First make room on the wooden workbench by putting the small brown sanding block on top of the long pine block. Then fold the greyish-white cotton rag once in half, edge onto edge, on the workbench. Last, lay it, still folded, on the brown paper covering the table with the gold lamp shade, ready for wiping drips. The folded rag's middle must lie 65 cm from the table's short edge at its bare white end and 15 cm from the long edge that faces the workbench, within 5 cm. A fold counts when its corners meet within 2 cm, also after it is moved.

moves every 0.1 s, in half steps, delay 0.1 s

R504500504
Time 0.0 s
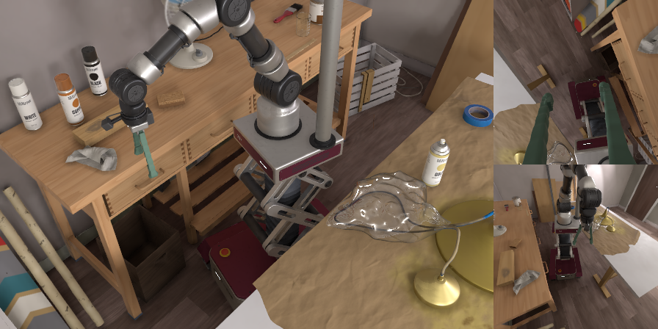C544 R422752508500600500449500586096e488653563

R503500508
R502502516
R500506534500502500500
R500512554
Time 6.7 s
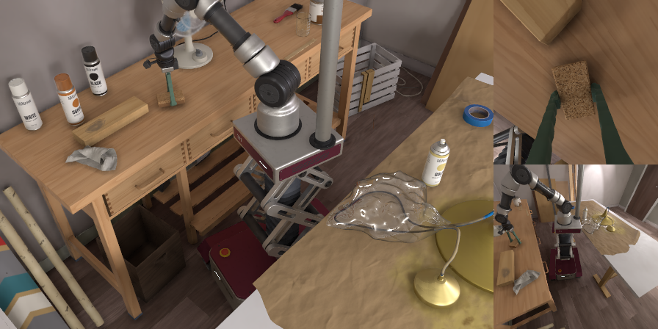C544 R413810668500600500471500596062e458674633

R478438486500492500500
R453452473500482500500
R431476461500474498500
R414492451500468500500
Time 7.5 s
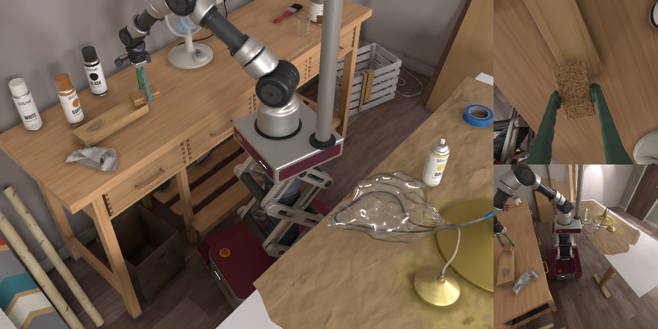C544 R385798653501600499440501580062e448679623

R431502459500474502500
R450508469500480502500
R472514485498488502500
R487520493
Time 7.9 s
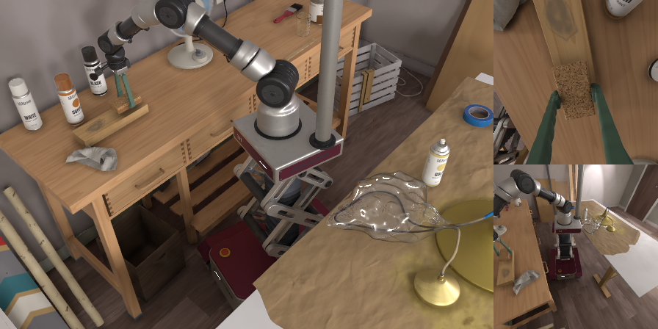C544 R371799645501600500427501568062e442686621

R496522498500498502500
R500520502
R502510502
hold
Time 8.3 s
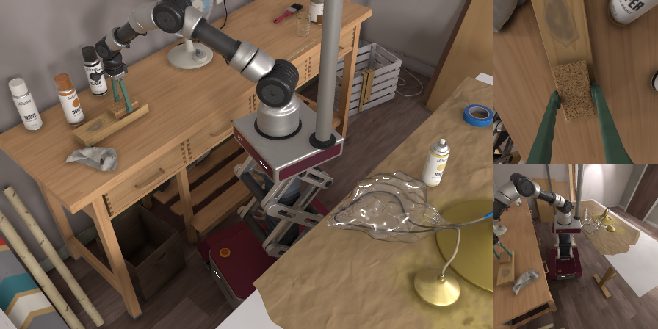C544 R369804644500600500426500567063e440688621

R504502502
hold
R504498500
hold
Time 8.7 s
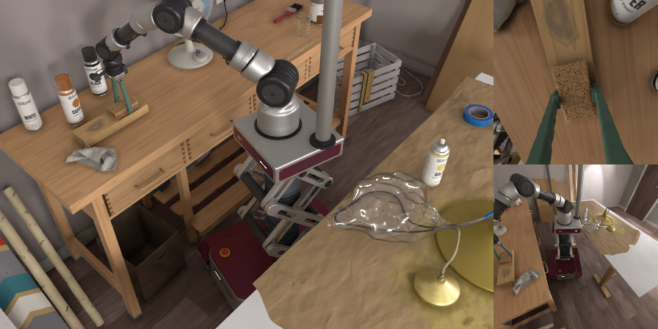C544 R369804644500600500426500567062e440688621

hold
hold
R502498502500500500521
hold
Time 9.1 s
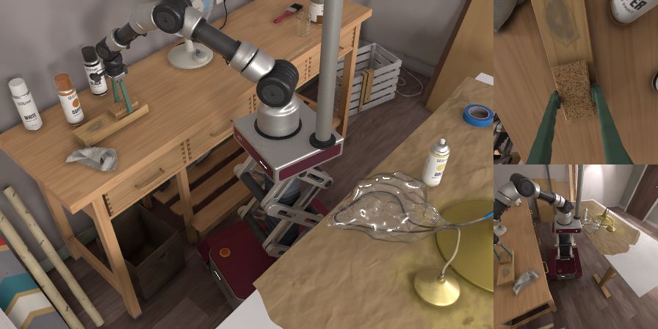C544 R369804644500600500426500567067e440688621

hold
hold
hold
R504492502
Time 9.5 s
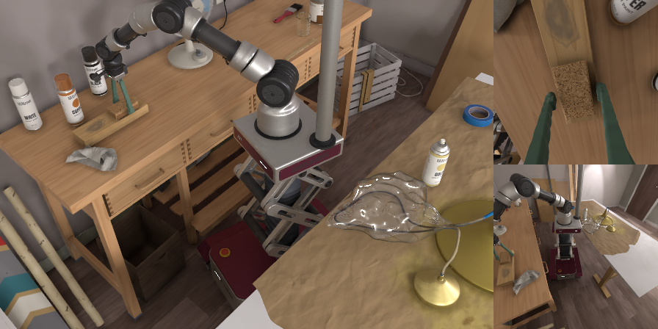C544 R369804644500600500426500567084e440688621

R504482502
R502464500500502500500
R502448496498504500490
R496454468498518500500
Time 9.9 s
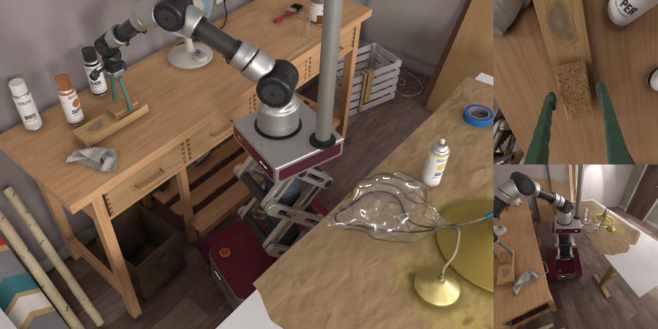C544 R369795643500600500428500569074e443685620

R491474435500538500483
R486490409500550500500
R485498399500556500489
R485502399500558500500
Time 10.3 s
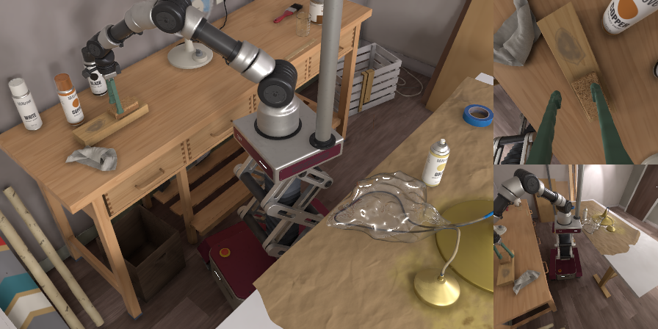C544 R365794626500600500454500589051e442682607

R484502397500558500489
R482502395498558500500
R482502395498560500488
R485504399500560500500
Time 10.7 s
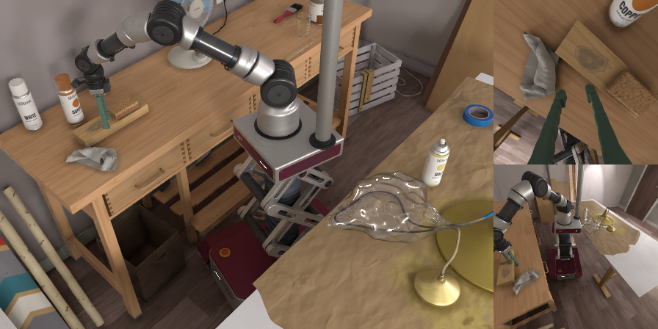C544 R361794603500600500497500600029e439685591

R485502399500558500491
R488508409498552500500
R490518427498542500500
R495532454500528500500
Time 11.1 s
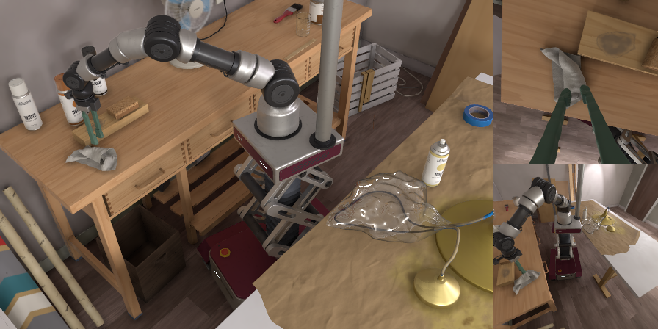C544 R357797584500600500534500594020e438690578

R497544476500516500500
R501540492
R502528502498502502500
R504514504
